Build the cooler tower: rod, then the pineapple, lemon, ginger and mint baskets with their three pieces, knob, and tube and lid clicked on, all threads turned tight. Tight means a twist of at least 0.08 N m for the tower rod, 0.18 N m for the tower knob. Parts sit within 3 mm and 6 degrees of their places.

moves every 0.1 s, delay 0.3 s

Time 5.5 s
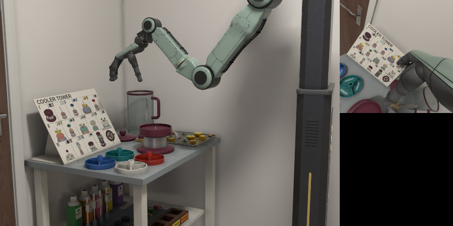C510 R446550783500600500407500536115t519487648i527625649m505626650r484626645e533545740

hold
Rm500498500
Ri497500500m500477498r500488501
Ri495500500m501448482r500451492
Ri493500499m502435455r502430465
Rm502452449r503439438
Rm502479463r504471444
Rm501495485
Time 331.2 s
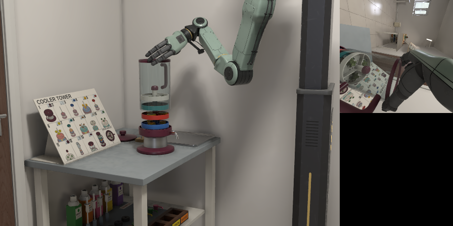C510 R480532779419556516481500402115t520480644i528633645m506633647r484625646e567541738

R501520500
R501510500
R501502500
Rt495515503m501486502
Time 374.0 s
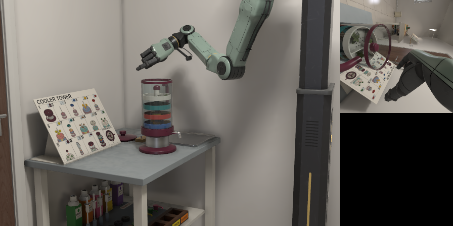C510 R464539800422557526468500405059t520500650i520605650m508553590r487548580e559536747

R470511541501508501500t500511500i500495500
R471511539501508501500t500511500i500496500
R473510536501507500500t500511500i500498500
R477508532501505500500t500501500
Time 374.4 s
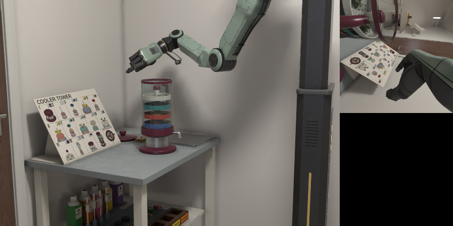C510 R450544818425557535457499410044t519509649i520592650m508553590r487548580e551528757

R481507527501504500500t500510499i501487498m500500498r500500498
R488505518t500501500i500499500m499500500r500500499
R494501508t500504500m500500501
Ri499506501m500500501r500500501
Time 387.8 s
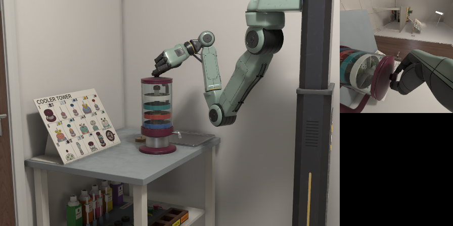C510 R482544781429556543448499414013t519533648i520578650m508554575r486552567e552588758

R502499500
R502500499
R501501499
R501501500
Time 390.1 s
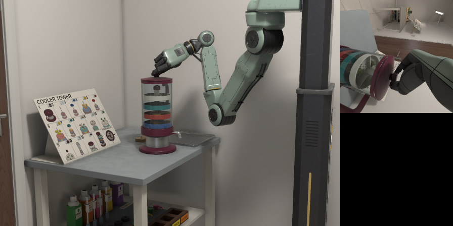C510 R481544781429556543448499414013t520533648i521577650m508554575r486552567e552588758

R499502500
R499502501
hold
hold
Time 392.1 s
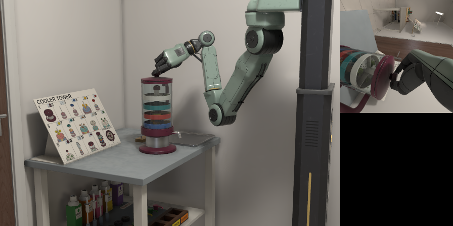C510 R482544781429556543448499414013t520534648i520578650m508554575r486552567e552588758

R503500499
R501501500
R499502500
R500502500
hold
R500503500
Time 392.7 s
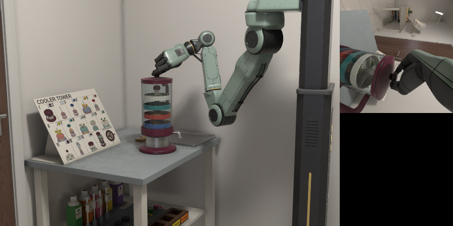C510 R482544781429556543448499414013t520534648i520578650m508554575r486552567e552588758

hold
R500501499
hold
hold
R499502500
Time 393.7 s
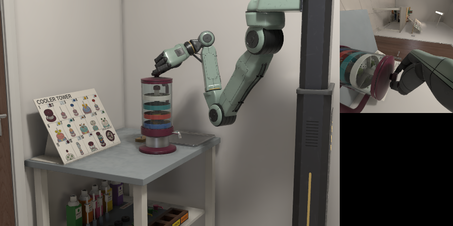C510 R482544781429556543448499414013t520533648i520578650m508554575r486552567e552588758

R498500497
R498499498
R499500499
R500502500
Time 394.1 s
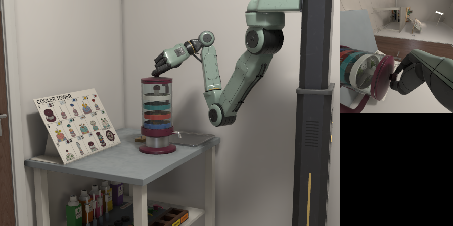C510 R481544780429556543448499415013t519533648i520577650m508554575r486552567e552588758

hold
R499502499
R499503499
R499502500
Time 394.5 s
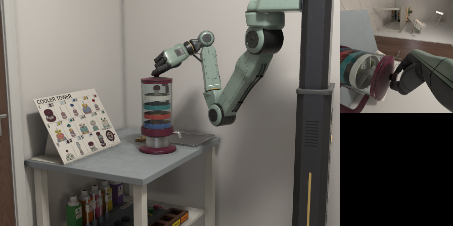C510 R481544780429556543448499414013t520533648i520577650m508554575r486552567e552588758

R497501500
R497501499
R498500500
R498500501
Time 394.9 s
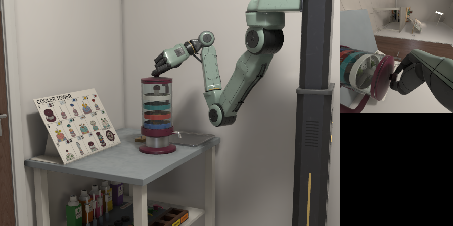C510 R481544780429556543448499414013t519533648i520577650m508554575r486552567e552588758

hold
R499502501
hold
R499503500
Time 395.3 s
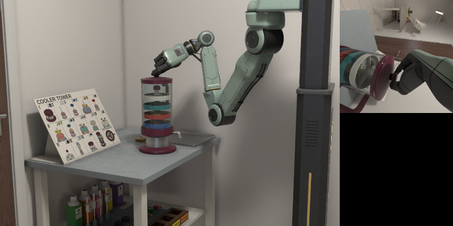C510 R481544781429556543448499414013t520533648i521577650m508554575r486552567e552588758

R499503501
R498501502
R498501503
hold
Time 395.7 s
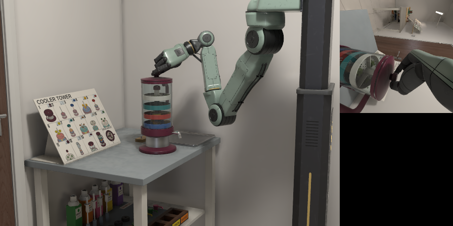C510 R481544781429556543448499414013t519533648i520577650m508554575r486552567e552588758

R499500503
hold
R499501502
R500502501
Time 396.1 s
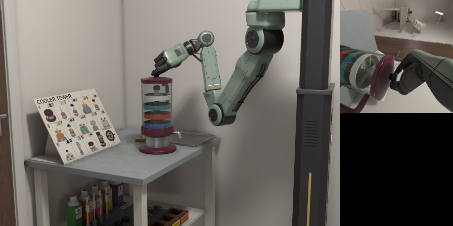C510 R481544781429556543448499414013t520533648i520577650m508554575r486552567e552588758

R500503501
hold
R499503502
R500502503
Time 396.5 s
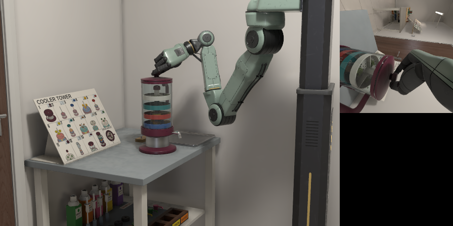C510 R481544781429556542448499414013t520533648i520577650m508554575r486552567e552588758

R501501504
R501501504
R502500504
R502500503
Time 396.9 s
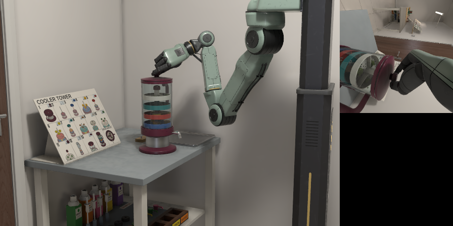C510 R481544781429556542448499414013t520533648i520578650m508554575r486552567e552588758

R501500502
R500501501
R500502501
R501503502
hold
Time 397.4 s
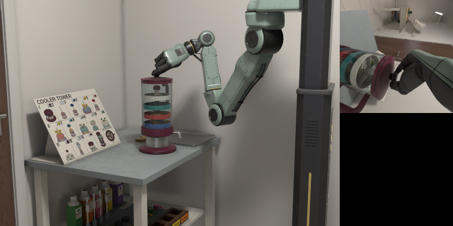C510 R482544781429556542449499414013t520534648i520578650m508554575r486552567e552587759

R502502502
R503501502
R501501502
R500501501
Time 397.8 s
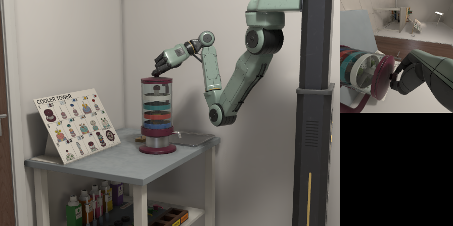C510 R482544781429556543448499414013t519534648i520578650m508554575r486552567e553588758

hold
R500502501
R500503501
R501502501
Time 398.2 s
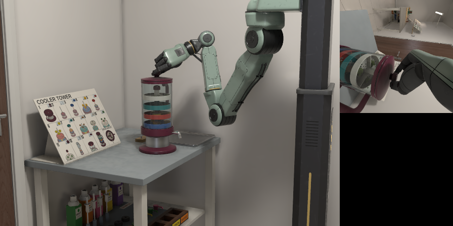C510 R482544781429556542448499414013t519534648i520578650m508554575r486552567e552588758

R503501500
hold
R503500500
R503499499
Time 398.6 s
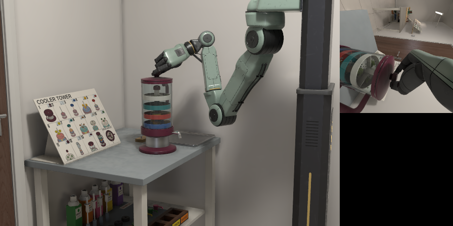C510 R482544781429556543448499414013t519534648i520578650m508554575r486552567e553588758

R502500499
R501501500
R501502500
hold
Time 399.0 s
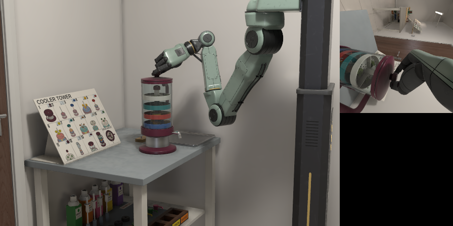C510 R482544781429556543448499414013t519533648i520578650m508554575r486552567e553588758

R501502500
R501501499
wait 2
R500501500
R500502500
hold
R500502499
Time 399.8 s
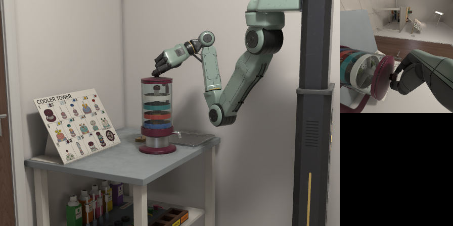C510 R482544781429556543448499414013t519533648i520578650m508554575r486552567e552588758

R500501498
R501501497
R501500496
R500499496
R499500498
R499501499
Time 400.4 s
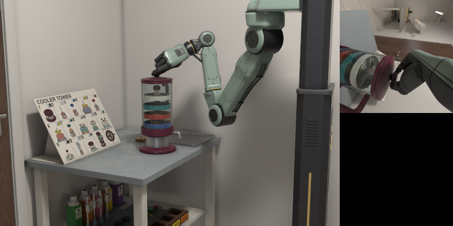C510 R482544780429556543448499415013t519533648i520578650m508554575r486552567e552588758

hold
R499502499
hold
R500502498
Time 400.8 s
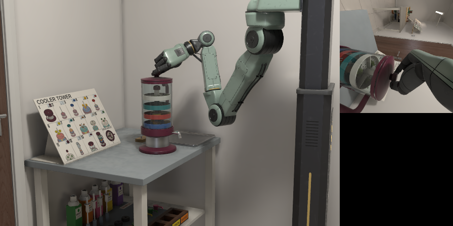C510 R481544780429556543448499415013t519533648i520577650m508554575r486552567e552588758

R499502497
R498500497
R498501499
R499502500
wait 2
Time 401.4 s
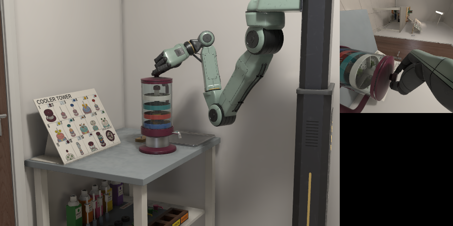C510 R481544780429556543448499415013t519533648i521577650m508554575r486552567e552588758

R499503499
R498502499
R497501498
R497501497
R496500498
R498500500
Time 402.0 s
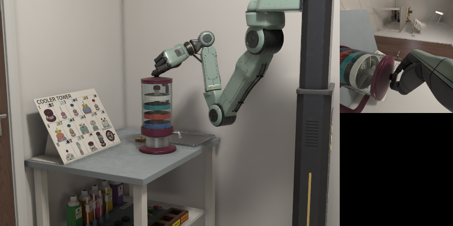C510 R481544780429556543448499415013t519533648i520577650m508554575r486552567e552588758

hold
R499502500
R499502500
hold
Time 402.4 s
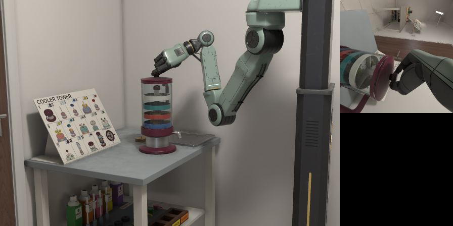C510 R481544780429556543448499414014t520532648i521577650m508554575r486552567e552588758

R498503499
R497502500
R496501501
R498501500
R499502499
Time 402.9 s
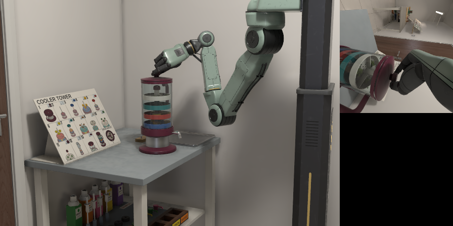C510 R481544780429556543448499415014t519532648i521577650m508554575r486552567e552588758

R499503499
hold
R499503500
R498503500
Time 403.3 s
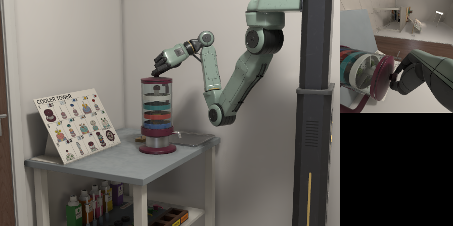C510 R481544780429556543448499415014t519532648i521577650m508554575r486552567e552588758

R497501501
R497501502
hold
hold
R498503501
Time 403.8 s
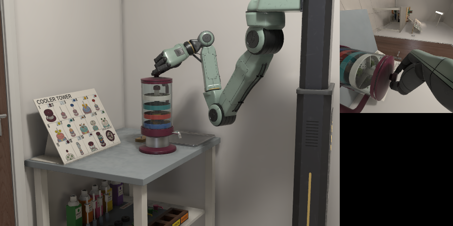C510 R481544781429556543448499414013t520533648i521577650m508554575r486552567e552588758

R498505501
R497506501
R497508501
R497509501
R497510501t505536487
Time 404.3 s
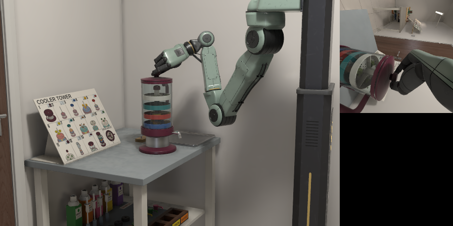C510 R481544781429555543448499414013t519533648i521577650m508554575r486552567e552588758

R497510501
R497510502
hold
hold
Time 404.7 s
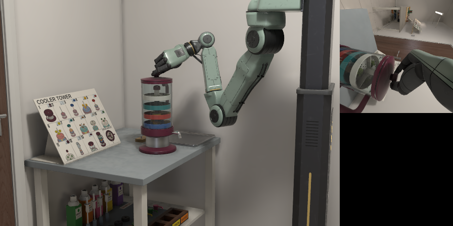C510 R481544780428555543448499415013t518533648i520577650m508554575r486552567e553589757

R497512502
R497514502
hold
R496513502
hold
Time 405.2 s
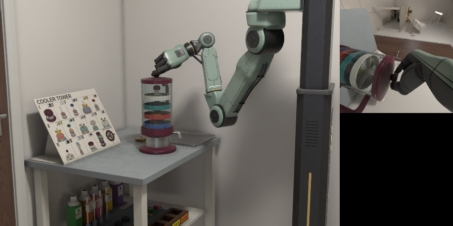C510 R481544780428554543448499415013t517533648i520577650m508554575r486552567e553589757

hold
R496508502t503519495i503481494
R496503502t501500500i500499500
R496501501t500499500i500501500
R497501501
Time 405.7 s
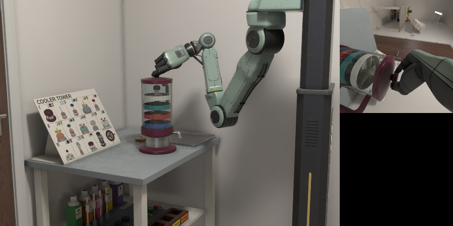C510 R481545780428554543448498415013t517533648i520577650m508554575r486552567e553589756

R498500501t499500500i500501500
hold
R500498500t499496500i499505500m500500501r500500501
R500497500t501492500i499508500m500499506r500498505
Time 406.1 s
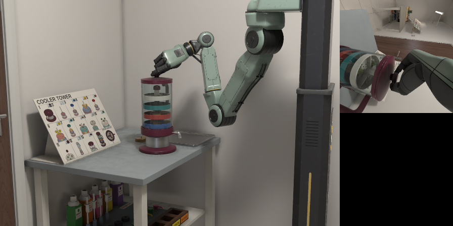C510 R481545781429556543448499415017t517530648i520579650m508554575r486552567e552588758

R500494500t502490500i499511500m500498509r500499506
R500490500t502493500m500498509r500499506
R500486500m500500507r501499506
R500482500m500501505r501499505
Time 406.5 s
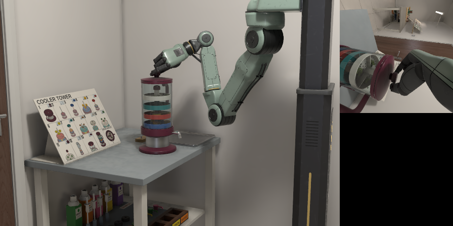C510 R481544781429556543448499414022t517527648i520584650m508553577r486552569e552588758

R500477499503500504500t501500500m500501504r500498505
R500475499506501508500r500499503
R501479499505501508500
R501484500504500506500
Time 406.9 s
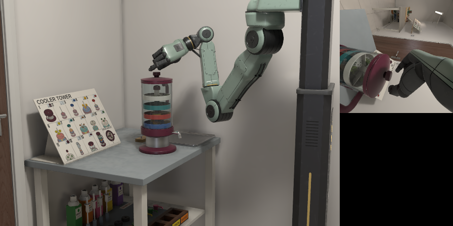C510 R481538781429556543448499414032t519520648i519591650m508552587r487550577e549583763

R500492500
hold
R500500500
hold
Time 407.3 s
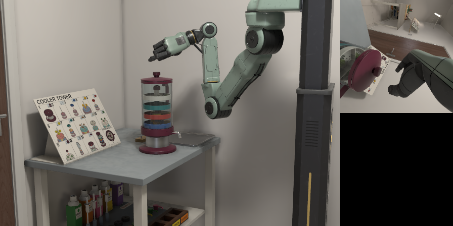C510 R481528781424545547448500415032t519520648i519592650m508552589r487549580e548581765

hold
hold
hold
hold
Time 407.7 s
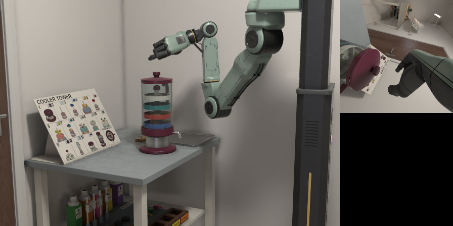C510 R481527781424544547448500415032t519520648i519592650m508552589r487549580e548581766

hold
hold
hold
hold
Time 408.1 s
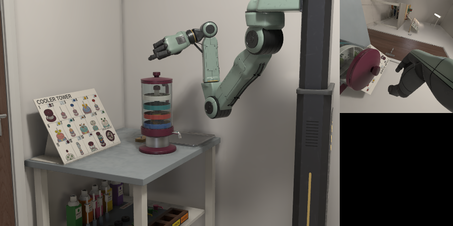C510 R481527781424544547448500415032t519520648i519592650m508552589r487549580e548581766

done
